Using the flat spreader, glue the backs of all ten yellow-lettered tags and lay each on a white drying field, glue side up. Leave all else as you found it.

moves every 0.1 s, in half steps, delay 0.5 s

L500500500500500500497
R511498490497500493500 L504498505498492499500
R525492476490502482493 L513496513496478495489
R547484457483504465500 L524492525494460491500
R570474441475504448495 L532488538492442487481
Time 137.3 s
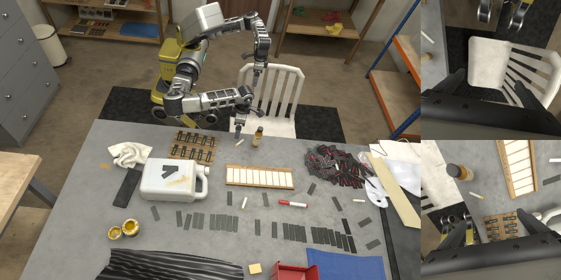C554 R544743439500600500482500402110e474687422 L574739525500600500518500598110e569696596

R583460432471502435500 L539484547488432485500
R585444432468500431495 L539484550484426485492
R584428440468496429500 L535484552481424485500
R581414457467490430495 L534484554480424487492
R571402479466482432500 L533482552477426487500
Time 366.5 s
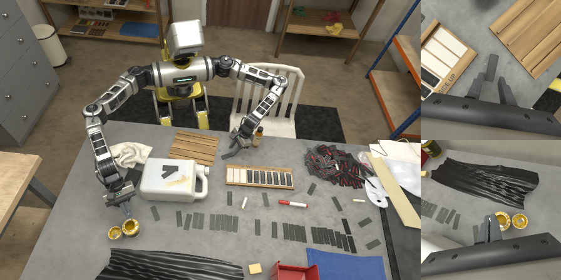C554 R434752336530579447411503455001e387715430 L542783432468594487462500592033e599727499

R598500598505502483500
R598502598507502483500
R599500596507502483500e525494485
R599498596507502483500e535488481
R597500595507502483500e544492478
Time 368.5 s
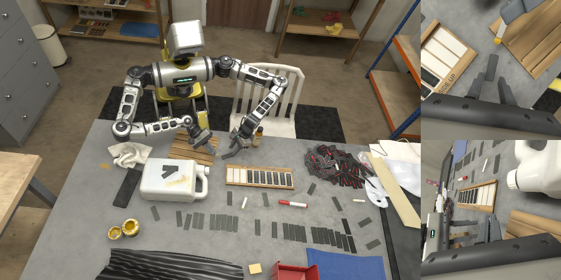C554 R519772421566561456425559470001e414735424 L542783432468594487462500593033e599727499

R530502511 L499532502
R537502515e544506500 L500526500
R541504516e548506502 L500518500e500500500
R541506516498500499500e544510505 L500510500
R533508514e536512506
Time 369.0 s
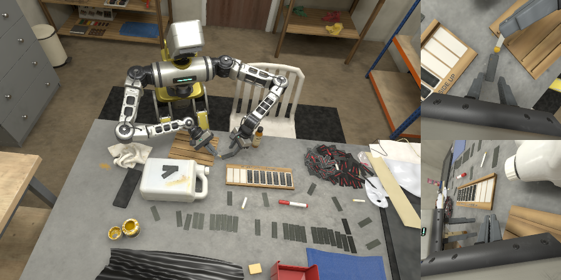C554 R521778423568560457427561470001e416738424 L542784432469594487462500592033e599728499

R526510512e528506504 L500502500499500502467
R522508511
R521504508
R521504508 L496498501500500500500
R522506511
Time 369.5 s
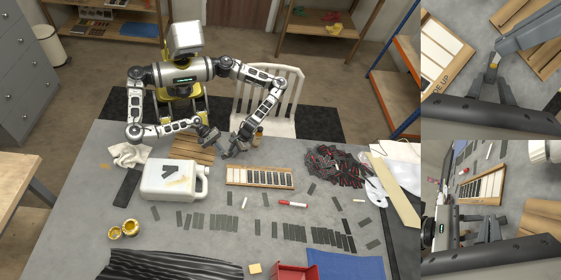C554 R530778427568559457427561470001e427740425 L542790433468594487462500593033e599729499

R507506504
R490504499 L484496497
R479504494
R474506490e466500496
R469506487e464496496
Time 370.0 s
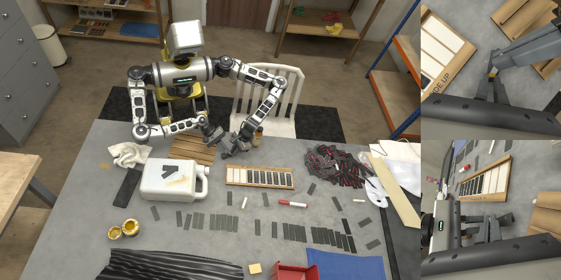C554 R536780429567560455426560470001e433742426 L543791433469594487461500592013e599729500

R461506482e462492495 L506500500
R463504483e464492496
R470500487e470494497
R483500493e482496499
hold
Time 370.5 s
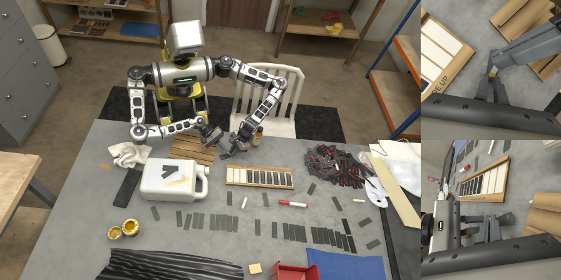C554 R534780429568559456427562469001e429742426 L541790433468594487462500592013e599729499

L500502500
R500500500 L500500500
hold
hold
hold
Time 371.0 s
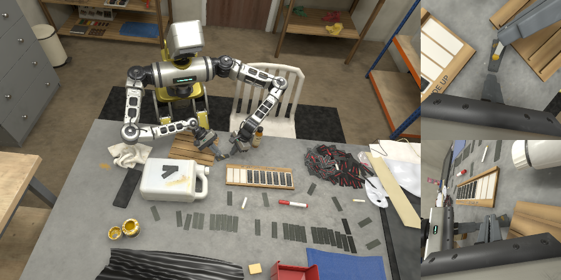C554 R526781425568559456427562470001e420741425 L542790433468594487462500592000e599729499

R498490499 L500500500500500500540
R496480499
R487480496
R473486492500502500500 L498500499
R460488486 L485500495
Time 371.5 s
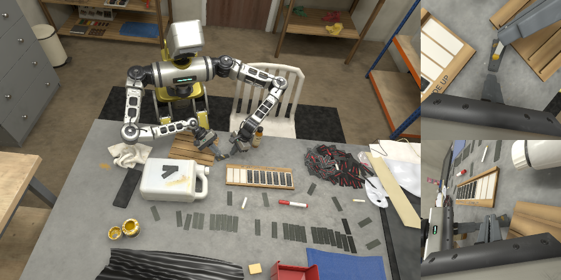C554 R526781425568559456427561470001e420741425 L542790433468594487462500592000e599729499

R455490484500502500500e452484500 L472502490
R460494488 L460502486500502500500
R473496492 L458502486
R487498496 L462504487498502499500
L470506489
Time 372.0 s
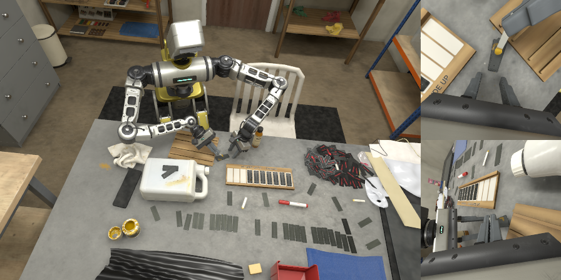C554 R523777424568559456427561470001e417739424 L542790433468594487462500592040e599729499

L483504493
hold
hold
L500500500500500500484
hold
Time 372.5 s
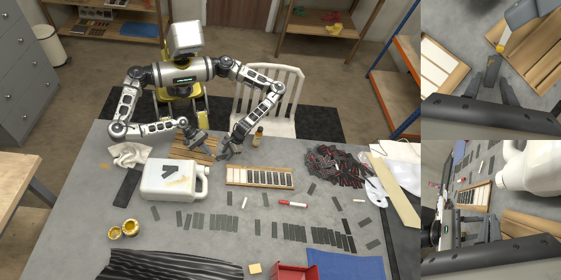C554 R514775421567559455427561471001e408736425 L533791429468594487463500593040e596731491

hold
hold
L500500500500500500490
L500500500500500500490
L500500500500500500490
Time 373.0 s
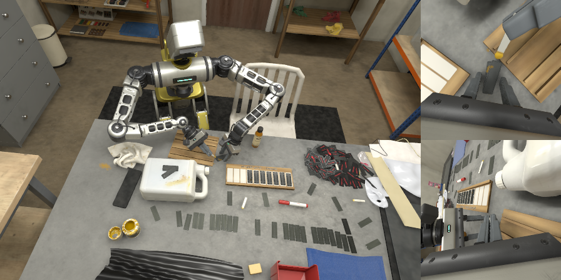C554 R514775421567559455427561471001e408736425 L530791428468594487463500593031e594732489

L500498500
L502496501
L513496506
L524498509500498500500
R504500501 L531500509
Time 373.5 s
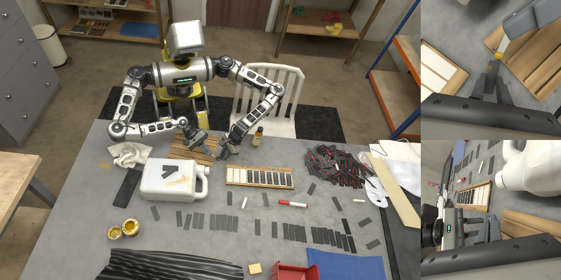C554 R514775421567559455427561471001e408736425 L530791428468594487463500593023e594732489

R510502501 L531500509
R516506503 L519502506
R519506506 L506504502
R519506506500498500500 L500504500
R521506506 L500502500500498500513
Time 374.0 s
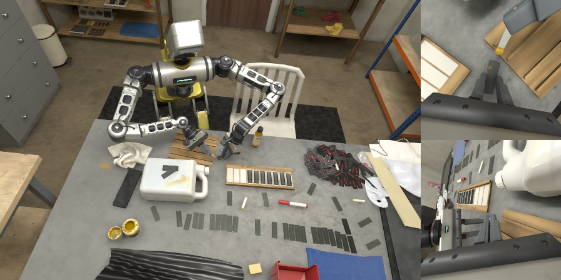C554 R514775421567559455427561471001e408736425 L532791429468594487463500593023e596731492

R517504505
R512502503 L500498500
L503482503
L509464505500500500496
R500500500 L522458509
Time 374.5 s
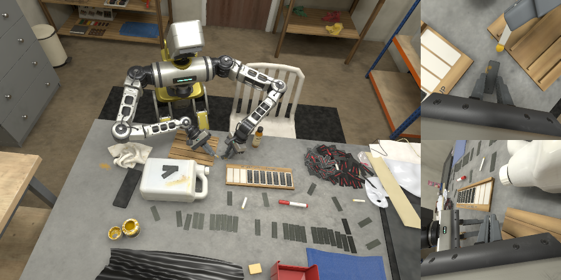C554 R518777422567559456427561470001e412738425 L537791430468594487462500593023e597731495

L528464510
L521480508
hold
hold
hold
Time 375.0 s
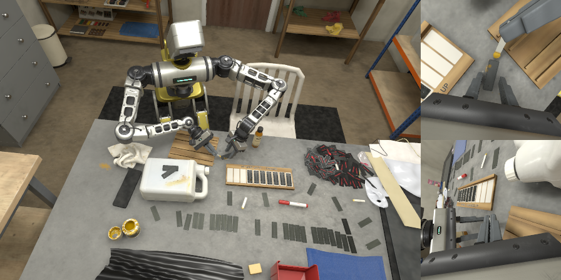C554 R520777423568559456427561470001e415739424 L538787431468594486461500592032e598729496

hold
hold
E508502
E531508
E564517
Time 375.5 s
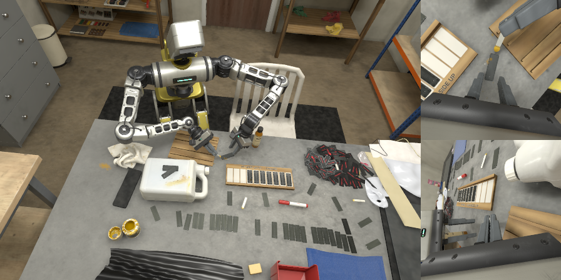C554 R520777423568559456427561470001e415739424 L542782433468594486462500592032e600727500

E596526
E616531
E620532
E605528
E574520
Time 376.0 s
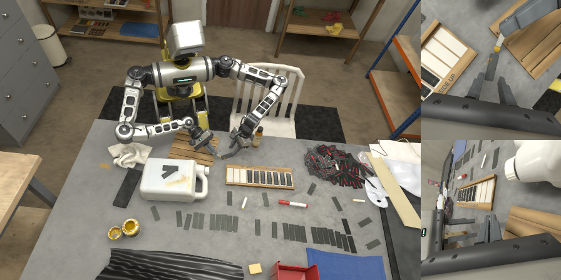C554 R520777423568559456427561470001e415739424 L542783433468594486462500592032e599727500

hold
hold
hold
hold
hold
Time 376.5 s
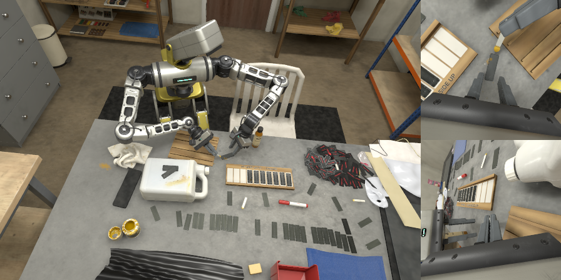C554 R520777423568559456427561470001e415739424 L542783433468594486462500592032e599727500

hold
hold
E492497
E468489
E435478
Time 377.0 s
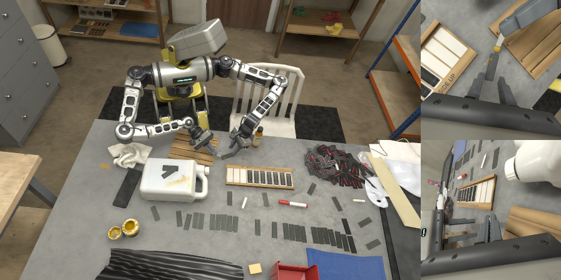C554 R520777423568559456427561470001e415739424 L542783433468594486462500592032e599727500

E407469
E394464
E401467
E427475
hold
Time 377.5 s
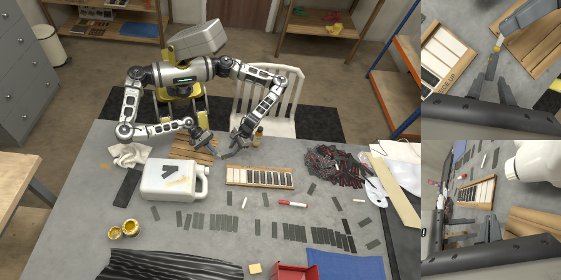C554 R520777423568559456427561470001e415739424 L542783433468594486462500592032e599727500

hold
hold
hold
hold
hold
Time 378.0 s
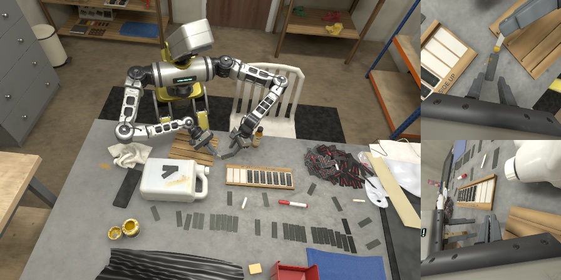C554 R520777423568559456427561470001e415739424 L542783433468594486462500592032e599727500

hold
R504502502e505494498 L498518499500504500500
R509502504 L498536499502506501500
R514502507 L498538499502504501500
R520504509 L500528500
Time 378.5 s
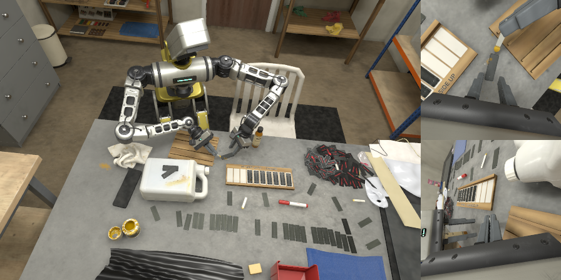C554 R520777423568559456427561470001e415739424 L542783433468594486462500592032e599727500

R524506509500502500500 L501516498
R527506513 L501508498500500500495
R525504512501502498500 L500504500
R522502510 L499502502500500500495
R516502508498502499500
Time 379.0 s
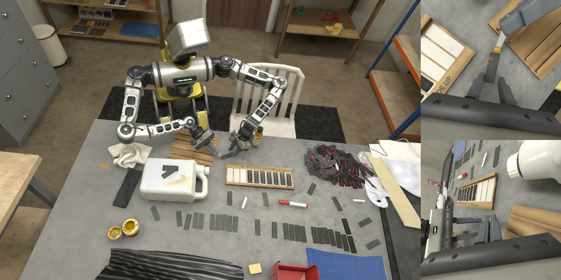C554 R522778424568559456427561470001e417738424 L541788432468594488464499593032e599729499

R512504503 L500500500
hold
hold
L500500500500500500490
L500500500500500500490
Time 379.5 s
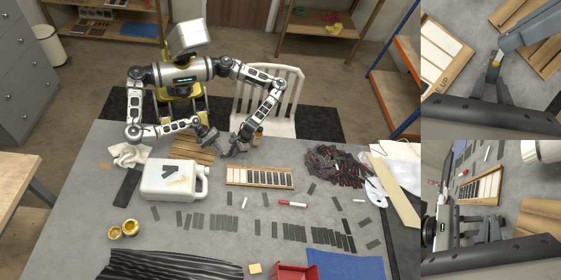C554 R528779427567559455427562471001e425742425 L541791432468594488464499593024e599730499

L500500500500500500490
hold
hold
R486498496e488490497
R476498491
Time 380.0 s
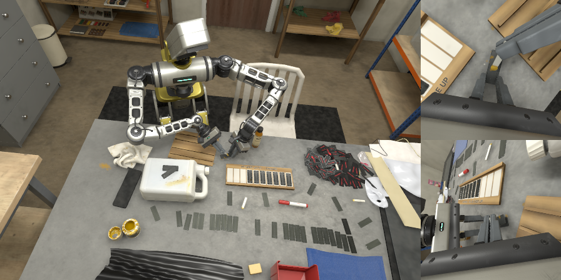C554 R530779427567558454427562471001e427742426 L541791432468594488464500593023e599730499

R476502491
R479506492
R482508496
R483510494
R485510495 L500500500
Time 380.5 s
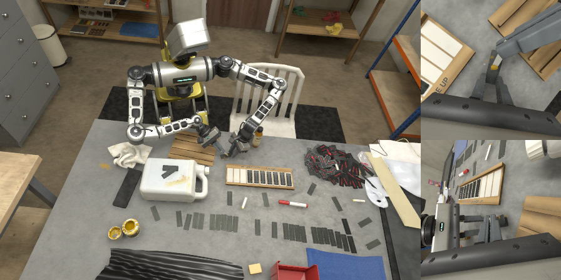C554 R530779427567558454427562471001e426742425 L541791432468594488464500593023e599730499

R486508493
R487506494
R489506495 L500502500
R491506496501502503500
hold
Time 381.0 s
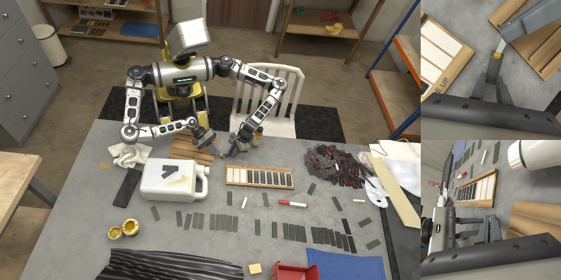C554 R524780425567558454427562471001e419742425 L541791432468594488464500593023e599730498

hold
hold
hold
hold
R506504501
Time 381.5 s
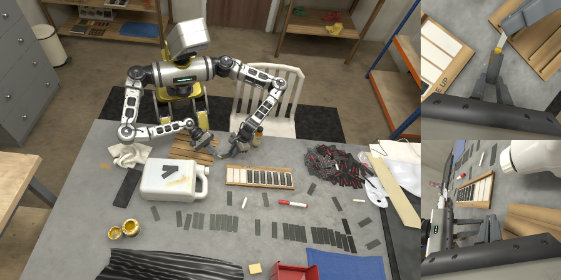C554 R521781424568557454428563471001e416742426 L541791432468594488464500593023e599730499

R515504505e524494496
R524506509
R532506513
R535506514
R537506515
